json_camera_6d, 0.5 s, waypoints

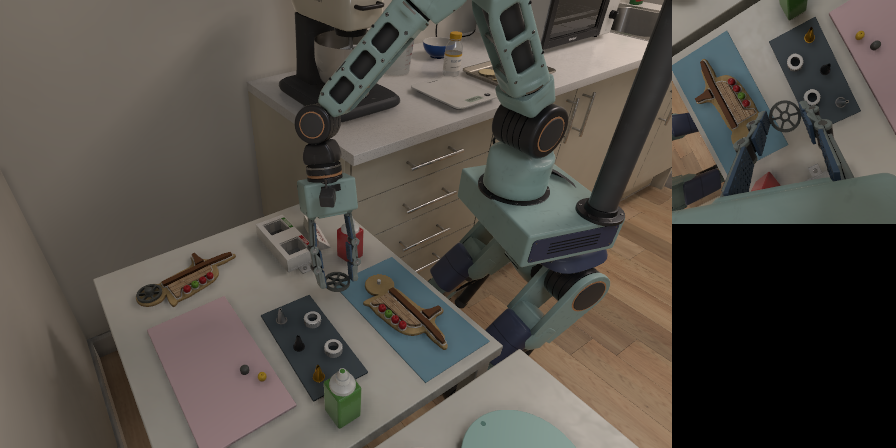R 1 92 890, 11 95 29, -94 19 -27, 50. Base. Camera 703, -1 -80 -60
{"arm": {"position": [0.001, 0.092, 0.890], "rotation": [0.308, 0.239, -0.921, -0.944, 0.193, -0.266], "gripper": 0.050}, "base": [0.000, 0.000, 0.000]}

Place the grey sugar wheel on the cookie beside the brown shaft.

{"arm": {"position": [0.088, 0.084, 0.959], "rotation": [0.513, 0.181, -0.839, -0.834, 0.336, -0.438], "gripper": 0.046}, "base": [0.000, 0.000, 0.000]}
